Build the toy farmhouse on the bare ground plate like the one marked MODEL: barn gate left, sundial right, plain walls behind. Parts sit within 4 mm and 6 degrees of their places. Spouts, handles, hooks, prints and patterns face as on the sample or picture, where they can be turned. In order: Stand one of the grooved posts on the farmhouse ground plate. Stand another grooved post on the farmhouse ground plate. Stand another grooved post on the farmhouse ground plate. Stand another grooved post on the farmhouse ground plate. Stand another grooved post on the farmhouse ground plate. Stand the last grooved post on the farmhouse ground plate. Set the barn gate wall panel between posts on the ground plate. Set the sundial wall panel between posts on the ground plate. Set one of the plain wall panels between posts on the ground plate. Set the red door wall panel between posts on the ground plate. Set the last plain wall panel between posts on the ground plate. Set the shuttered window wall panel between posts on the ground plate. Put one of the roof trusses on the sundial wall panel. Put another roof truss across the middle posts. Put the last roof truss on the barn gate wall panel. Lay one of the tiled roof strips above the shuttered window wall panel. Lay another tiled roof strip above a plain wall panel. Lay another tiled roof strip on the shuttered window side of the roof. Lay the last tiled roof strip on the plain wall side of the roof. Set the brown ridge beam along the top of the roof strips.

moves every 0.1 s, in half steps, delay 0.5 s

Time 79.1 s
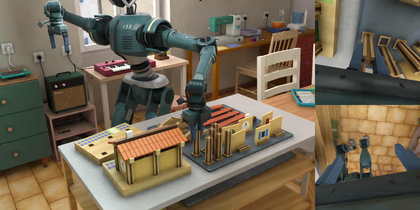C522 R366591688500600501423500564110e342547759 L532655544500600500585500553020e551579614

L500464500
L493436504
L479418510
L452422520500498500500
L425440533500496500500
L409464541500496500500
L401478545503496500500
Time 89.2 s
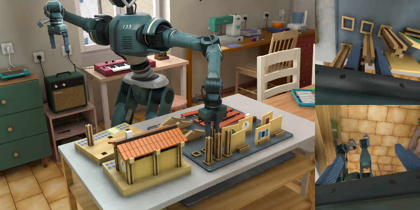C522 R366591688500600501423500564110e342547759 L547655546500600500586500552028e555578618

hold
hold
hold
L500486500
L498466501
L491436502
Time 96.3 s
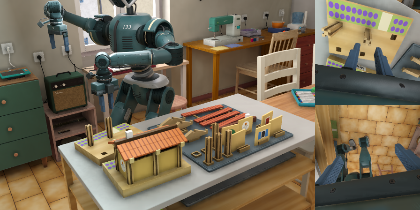C522 R366591688500600501423500564110e342547759 L439634579500600499574501567031e512580597

B529492492
B534490490
L497502497 B526492492
hold
hold
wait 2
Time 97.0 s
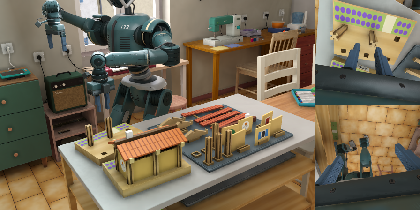C522 R359591685500600501424500565110e334547755 L430634575500600499575501566031e502580590

hold
hold
hold
hold
L504486499500498500500
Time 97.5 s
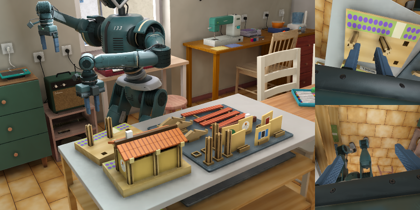C522 R355591684500600501425500566110e332547755 L425633572500600499576501565031e499580588

L516470494500494500500
L544458484500486500500
L572460473500476500500
L592468463500468500500
L602480463500464500500
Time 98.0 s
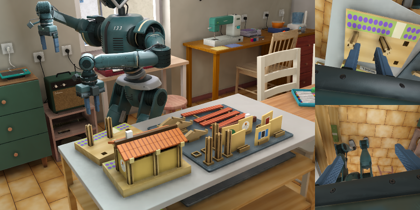C522 R355591684500600501425500566110e332547755 L425633572500600499576501565031e499580588

L605488463500462500500
L605494460500462500500
L607498459502462499500
L607502459502462499500
L605504460500464500500
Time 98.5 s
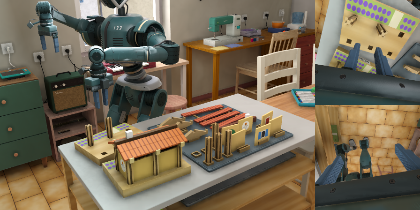C522 R355591684500600501425500566110e332548755 L444624565500600499559501580031e514577592

L607504459500464500500
L608506460500464500500
L605508460500462500500
L605508460499462498500
L607508459499462498500
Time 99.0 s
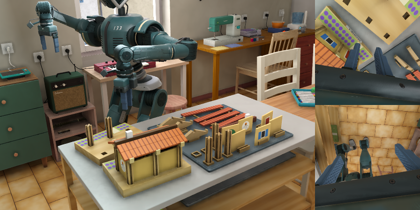C522 R355591684500600501425500566110e332548755 L472623555500600500529501596031e531577600

L607508459500464500500
L605506460500464500500
L605508460499464498500
L605510460499464498500
L601518461499466498500
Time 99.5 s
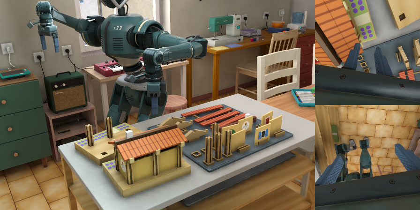C522 R355591684500600501425500566110e332548755 L500625544500600500495500600031e541576608

L595528463499466498500
L580546468499472498500
L563560475500478500500
L538558486500486500500
L518544493499494498500
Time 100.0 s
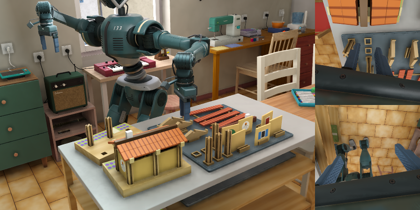C522 R355591684500600501425500566110e332547755 L527628534500600500463500593031e541576608

L503522497
L500508500
hold
L500500500
L499502498
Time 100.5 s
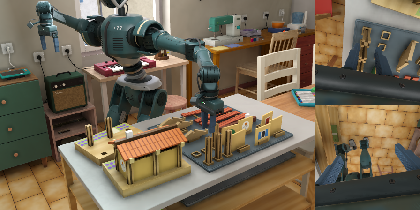C522 R355591684500600501425500566110e332547755 L541640529499600500447499585031e536580603

L498514501
L498528501
L500542503501500502500
L500548500
L500544500
L500536500
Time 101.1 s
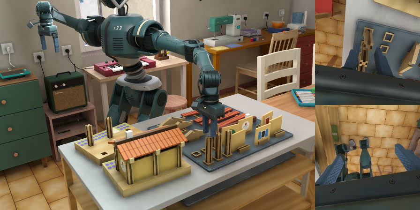C522 R355591684500600501425500566110e332547755 L541643528500600500447500585031e536580603

L500520500
L500508500
L500500500
hold
L500498500500500500469
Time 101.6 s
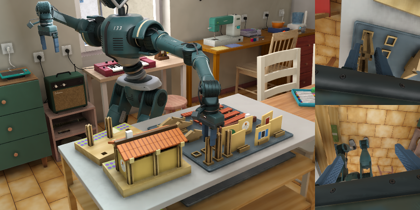C522 R355591684500600501425500566110e332547755 L541654529499600500447499585031e533584602

hold
L500500500
hold
hold
hold
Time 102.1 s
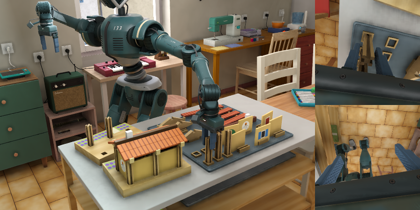C522 R355591684500600501425500566110e332547755 L541655529499600500447499585027e533584602

L500484500
L498464501
L492434507
L480416514
L458422534500498500500
L435442556
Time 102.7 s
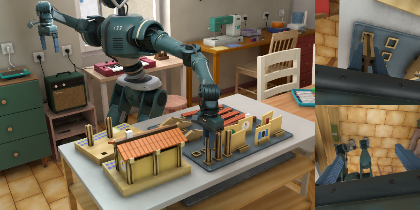C522 R355591684500600501425500566110e332547755 L541653529499600500447500585019e533584602

L419464569501496502500
L413480574501494502500
L409494575501494502500
L409498575501496502500
L407500569503496503500
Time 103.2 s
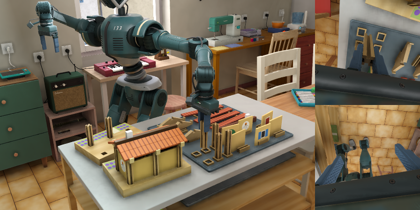C522 R355591684500600501425500566110e332547755 L531635537500600499446501584019e544576610

L401502563504494502500
L397502549503494500500
L391500536501494502500
L388500517501494502500
L388500501500494500500
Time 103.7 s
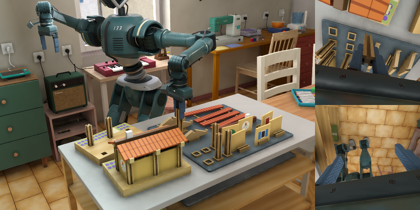C522 R355591684500600501425500566110e332547755 L508633556500600499443501582019e551573618

L388500483500496500500e427526433
L392498469500496500500e420520437
L394498459500496500500
L396500455498494501500
L398504455
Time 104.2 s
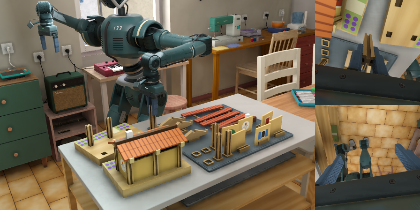C522 R355591684500600501425500566110e332547755 L482633561500600500438500579019e542577608

L403508457498496501500
L408518460497496500500
L419528464497496500500
L447536475
L475534487
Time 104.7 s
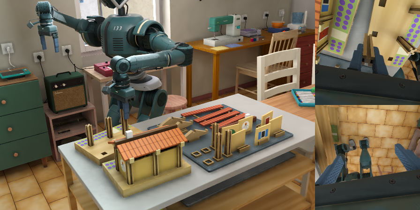C522 R355591684500600501425500566110e332548755 L452633551500600500435499576019e517582593

L496522495
hold
L501502502
hold
hold
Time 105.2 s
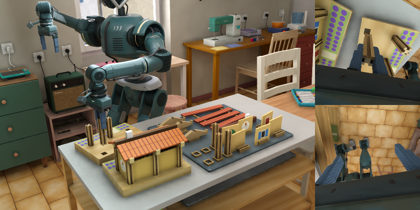C522 R355591684500600501425500566110e332548755 L437640544500600499433500574019e498586589

hold
L502512499
L502524496502498499500
L500532497
L499532498
L501528502
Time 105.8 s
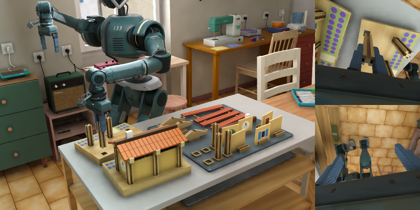C522 R355591684500600501425500566110e332548755 L437641544500600499433500575019e498586589

L501522502
L500518500
L500520500
L500524500
L500526500
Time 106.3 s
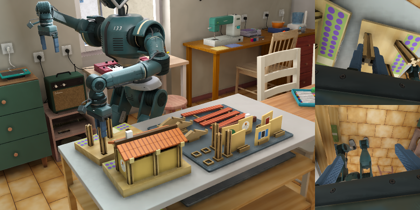C522 R355591684500600501425500566110e332548755 L437649544500600500433500574019e497589589

L500526500
L500522500
hold
hold
L500508500500500500512
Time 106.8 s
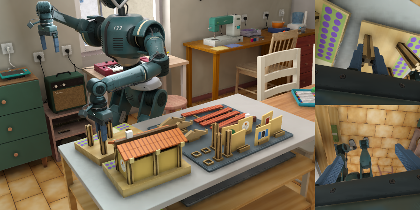C522 R355591684500600501425500566110e332548755 L437652544500600500433500574019e497590589

L500502500
L500498500
hold
hold
hold
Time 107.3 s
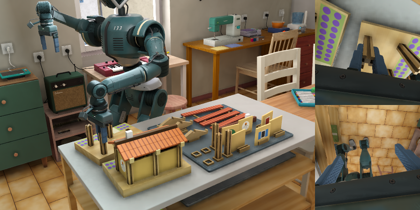C522 R355591684500600501425500566110e332548755 L437654544500600500433500574024e497591590

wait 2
L500484500
L502464499
L506432500
L514412501500502500500
L542412506
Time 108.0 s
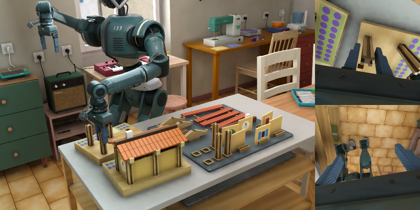C522 R355591684500600501425500566110e332548755 L437653544500600500433500574031e497591590

L573428508503502500500
L597452512503502500500
L605470512500504500500
L610484514500504500500
L611490516502504499500
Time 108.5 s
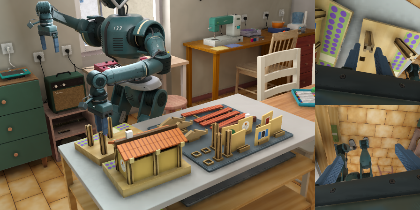C522 R355591684500600501425500566110e332548755 L439638544500600499433501574031e502585589

L611496516502504499500
L612502514
L612506514500504500500
L611506513
L610508514500504500500
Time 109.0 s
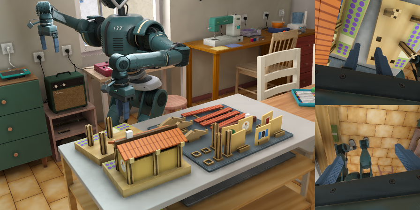C522 R355591684501600501425500566110e332548755 L466628547500600500435500576031e526580597

L611510513
L612510514502504499500
L612510514
L612510514500504500500e536488548
L611512513
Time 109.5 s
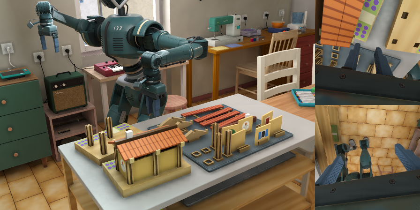C522 R355591684500600501425500566110e332548755 L495629551500600499438500578031e545576611

L608514513500504500500
L607516514
L600524512500502500500
L589534511500502500500
L561538506
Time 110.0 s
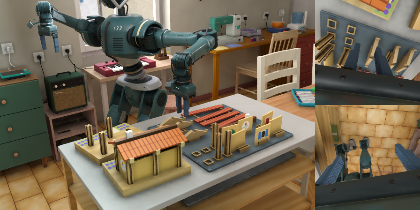C522 R355591684500600501425500566110e332547755 L527632555500600500441500581031e555571625

L532534504
L510520502
hold
hold
hold
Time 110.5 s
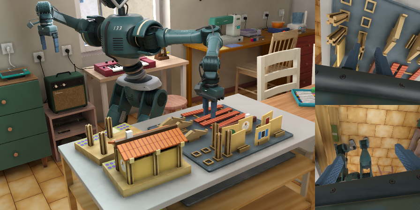C522 R355591684500600501425500566110e332548755 L550638558500600500443500582031e558569631

L500514497
L502530496
L503542497e495510488
L502548499e495514488
L500546500
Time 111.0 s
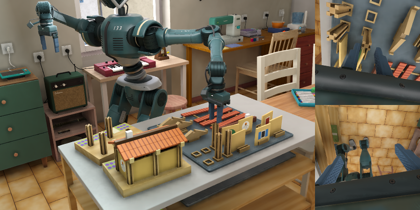C522 R355591684500600501425500566110e332547755 L552642558500600500443500582031e558569631

L500536500
L500520500
hold
hold
hold
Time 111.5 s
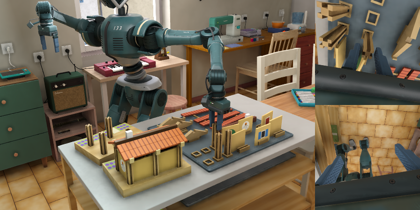C522 R355591684500600501425500566110e332548755 L553653557500600500443500582031e557572628

L501500502500500500469
hold
hold
hold
hold
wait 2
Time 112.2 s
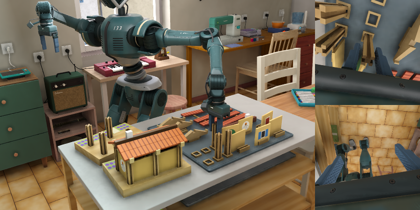C522 R355591684500600501425500566110e332547755 L553655557500600500443500582027e557572627

hold
L499484498
L497464500
L493436501
L482416507
L456418516
L427438528500498500500e511492525
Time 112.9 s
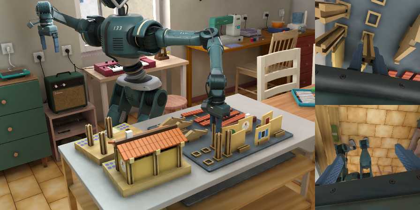C522 R355591684500600501425500566110e332548755 L553654557500600500443500582019e557572628

L408462537500496500500e508498519
L400482541501496502500e505498512
L396494542501496502500e500498500
L396498544503496500500e498500494
L395498543501496502500e493506482
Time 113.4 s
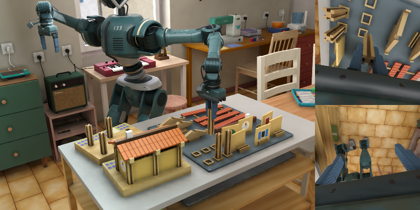C522 R355591684500600501425500566110e332548755 L544636561500600500442501582019e560568634

L395500543501496502500
L396500542501496502500
L399500542500496500500
L399500542500496500500
L399500542501496502500
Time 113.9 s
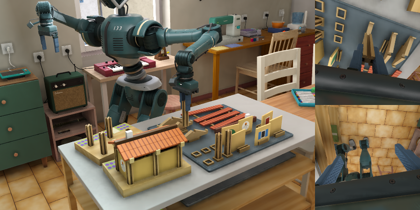C522 R355591684500600501425500566110e332548755 L518633572501600500439501579019e560569634

L402502539501496502500
L405504539
L405508539500496500500
L406510538500496500500
L412518536501496502500
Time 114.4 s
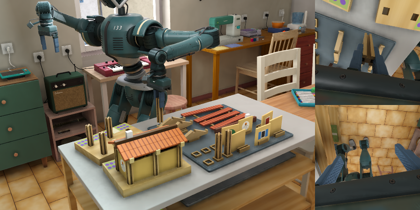C522 R355591684500600501425500566110e332547755 L488633584500600500436501577019e554571623

L420524532501496502500
L446528523
L474528512
L493518504
hold
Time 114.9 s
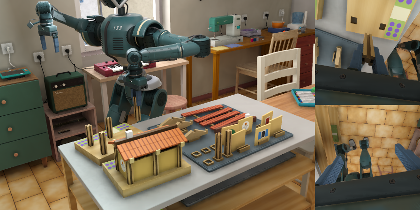C522 R355591684500600501425500566110e332547755 L466635593500600500434500575019e540578607

L500502500
L500500500
hold
hold
L499512498
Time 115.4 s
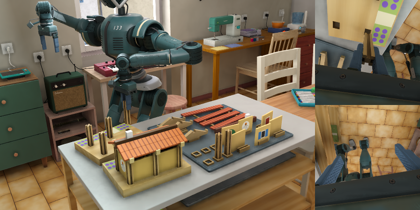C522 R355591684500600501425500566110e332547755 L458641596500600500433500574019e533582602

L499524498497500500500
L499532498
L499532498
L500528500
L500522500
L500518500
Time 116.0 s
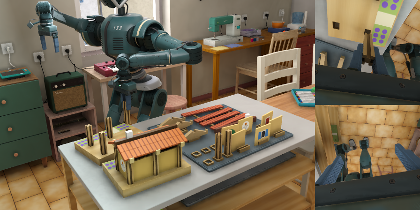C522 R355591684500600501425500566110e332547755 L458643596500600500433500574019e533582602

L501518502
L501522502
L501524502
L501524502
L501520502
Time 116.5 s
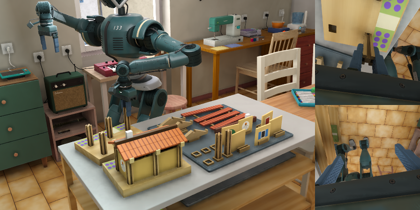C522 R355591684500600501425500566110e332547755 L458650595500600499433501574019e532584601

hold
hold
L500506500503500500512
L500502500
L501500502
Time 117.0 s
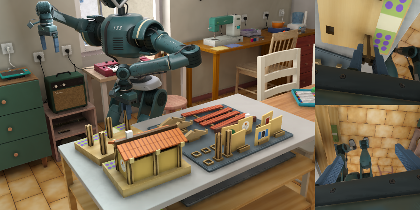C522 R355591684500600501425500566110e332547755 L458653595500600498433501574019e532585601

hold
hold
hold
hold
hold
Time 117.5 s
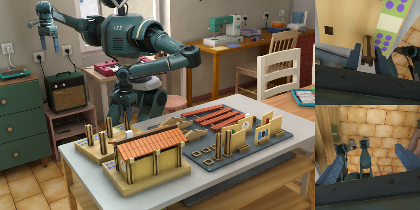C522 R355591684500600501425500566110e332547755 L458654596500600499433500574031e532585601

L499484498
L500466497
L503436497
L510416494
L533414477499502498500
L557428462499504498500
L576450451500506500500
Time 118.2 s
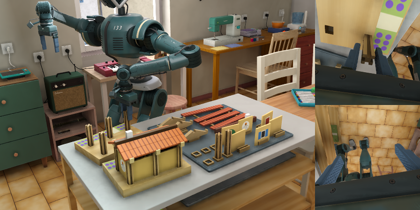C522 R355591684500600501425500566110e332547755 L458651595500600499433500574031e532584602

L587468444500506500500
L591482440500506500500e550480549
L591490440500506500500e542486546
L591498440500508500500e534494539
L591502440500508500500e524490535
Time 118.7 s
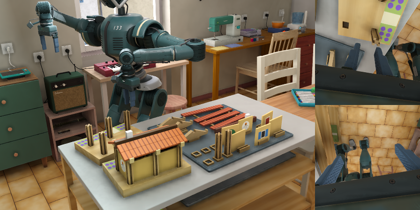C522 R355591684500600501425500566110e332547755 L466632590500600499435501576031e542577608

L591506440499506498500e521494527
L594508441499506498500e513492521
L594508441499508498500e508496512
L594510441500508500500
L593510439500506500500
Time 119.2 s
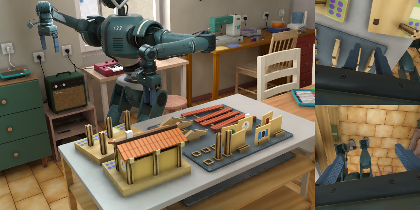C522 R355591684500600501425500566110e332547755 L493628573499600500440500580031e552573620

L591510440499506498500
L591510440499508498500
L593510439499508498500
L591514440499506498500
L588518443499506498500
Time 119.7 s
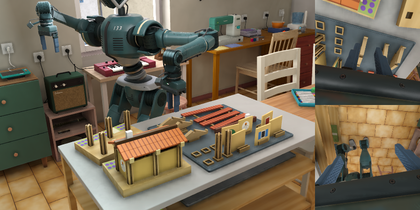C522 R355591684500600501425500566110e332548755 L515630559499600500444500583031e554572623

L581526447499506498500
L570534453499506498500
L546536468
L524532482
L508520493
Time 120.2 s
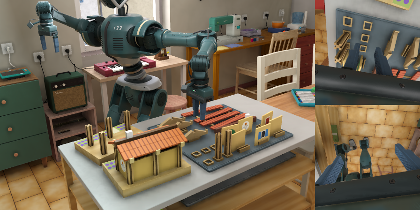C522 R355591684500600501425500566110e332548755 L539634544499600500449500586031e550574617

L500508497
hold
hold
hold
hold
